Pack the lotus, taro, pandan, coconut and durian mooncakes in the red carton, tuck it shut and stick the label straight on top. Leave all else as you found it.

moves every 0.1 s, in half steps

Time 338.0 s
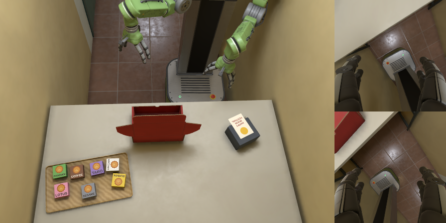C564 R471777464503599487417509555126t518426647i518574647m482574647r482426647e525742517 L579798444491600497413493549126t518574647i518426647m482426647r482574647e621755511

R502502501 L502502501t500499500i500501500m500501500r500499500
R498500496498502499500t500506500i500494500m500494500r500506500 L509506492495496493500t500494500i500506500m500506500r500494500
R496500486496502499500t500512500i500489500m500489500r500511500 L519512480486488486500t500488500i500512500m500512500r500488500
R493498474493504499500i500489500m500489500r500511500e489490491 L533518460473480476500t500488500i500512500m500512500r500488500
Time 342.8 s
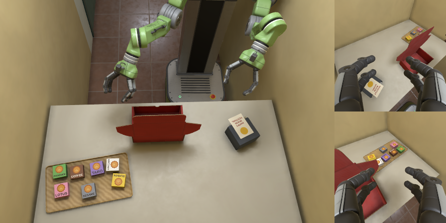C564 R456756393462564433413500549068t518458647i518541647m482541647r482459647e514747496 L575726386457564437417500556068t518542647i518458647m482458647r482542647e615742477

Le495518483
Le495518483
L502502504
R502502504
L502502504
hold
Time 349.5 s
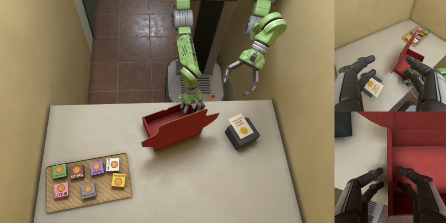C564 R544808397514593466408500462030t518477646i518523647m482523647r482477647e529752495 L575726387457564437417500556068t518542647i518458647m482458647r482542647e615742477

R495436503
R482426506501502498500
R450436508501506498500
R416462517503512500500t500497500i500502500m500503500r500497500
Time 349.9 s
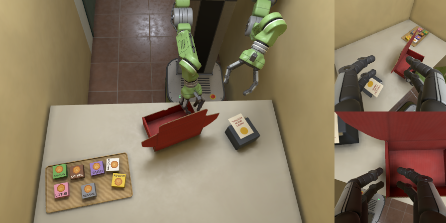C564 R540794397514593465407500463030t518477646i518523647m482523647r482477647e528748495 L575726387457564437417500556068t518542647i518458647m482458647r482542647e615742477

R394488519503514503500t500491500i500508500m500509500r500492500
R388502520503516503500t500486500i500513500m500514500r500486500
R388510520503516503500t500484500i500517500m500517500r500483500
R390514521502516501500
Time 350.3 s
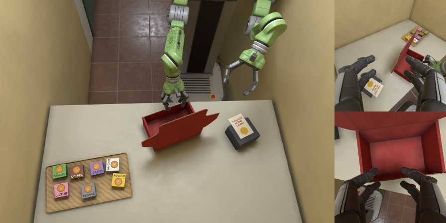C564 R517793401510594466404500473054t518464646i518534647m482535647r482465647e524748498 L575726387457564437417500556068t518542647i518458647m482458647r482542647e615742477

R390512518502518501500
R388512517502520501500
R389508515502520501500
R388508517502520501500
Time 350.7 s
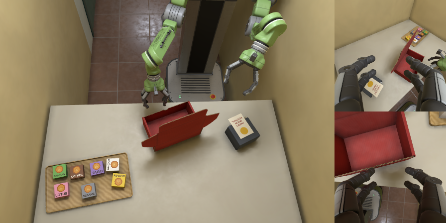C564 R494795405506594466401501486067t518458646i518542647m482542647r482458647e519748497 L575726387457564437417500556068t518542647i518458647m482458647r482542647e615742477

R388504514502520501500
R389504515502520501500
R389504515502518501500
R389504515502518501500
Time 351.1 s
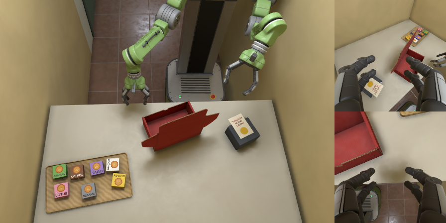C564 R471796408501594467400501499068t518458646i518542647m482542647r482458647e511746494 L575726387457564437417500556068t518542647i518458647m482458647r482542647e615742477

R388502514502518501500
R389504515503518503500
R399504516503516503500
R413502514503512503500
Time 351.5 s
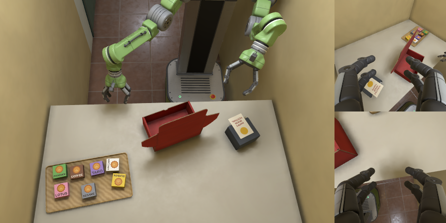C564 R449797411497595469401501512068t518458646i518542647m482542647r482458647e501742489 L575726387457564437417500556068t518542647i518458647m482458647r482542647e615742477

R434502511500510503500
R455502507500506503500
R479502506
hold
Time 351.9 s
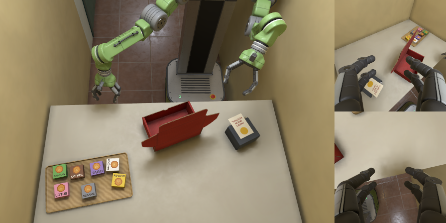C564 R438797412495595470401500516068t518458646i518542647m482542647r482458647e495740486 L575726387457564437417500556068t518542647i518458647m482458647r482542647e615742477

hold
hold
hold
R500500500500502500500
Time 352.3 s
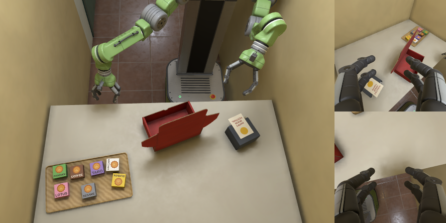C564 R438797412495595470401500516068t518458646i518542647m482542647r482458647e495740486 L575726387457564437417500556068t518542647i518458647m482458647r482542647e615742477

R501500498
hold
hold
hold
B500498501
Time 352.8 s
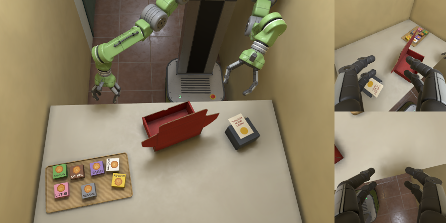C564 R438797412495595470401500517068t518458646i518542647m482542647r482458647e495740486 L575726387457564437417500556068t518542647i518458647m482458647r482542647e615742477

B501493504
R502500501 B503486508
B506478512
B508470516
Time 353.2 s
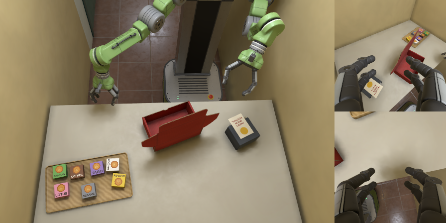C564 R436796407495595469401500514068t518458646i518542647m482542647r482458647e491740483 L573726386458564436416500554068t518542647i518458647m482458647r482542647e611742477

B509463520
B510457524
B512452527
B513447530
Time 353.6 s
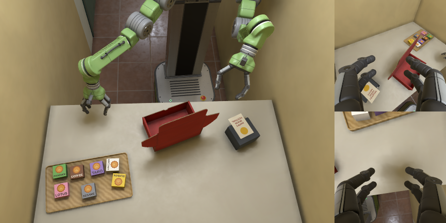C564 R427797392498595469400500507068t518458646i518542647m482542647r482458647e478740473 L566726381463564433412500548068t518542647i518458647m482458647r482542647e599742475

B514443532
B515440533
B516439533
B516438534
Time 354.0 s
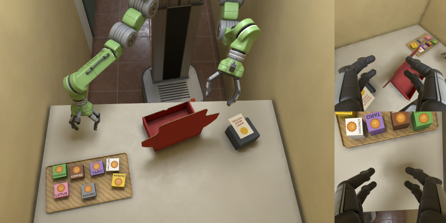C564 R417797372501595469400500498068t518458646i518542647m482542647r482458647e461740458 L556726373469564430408500540068t518542647i518458647m482458647r482542647e581742470

B516438535
B515439534
B515441533
B514445531
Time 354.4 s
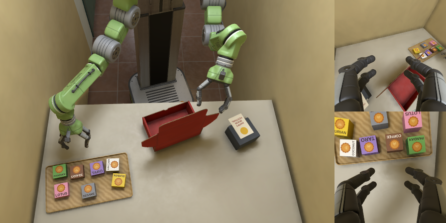C564 R409797350504595470401500488068t518458646i518542647m482542647r482458647e445740440 L547726365476564427405500531068t518542647i518458647m482458647r482542647e563742464

B513449528
B511455525
B509460522
B508466519
